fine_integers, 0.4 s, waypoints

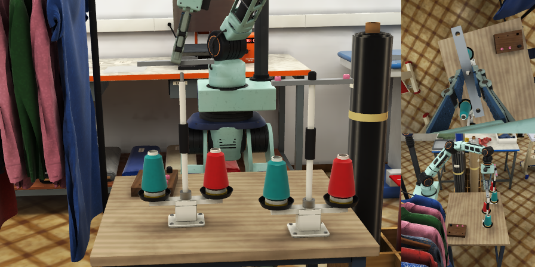R 561 -164 463, 1 -26 -97, -100 -2 0, 21. Base. Camera 2078 -131 656, -97 2 -26, 2 100 -2
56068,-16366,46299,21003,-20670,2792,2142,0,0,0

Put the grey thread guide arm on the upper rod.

57709,-14941,44930,21012,-20648,2793,1177,28,6,3
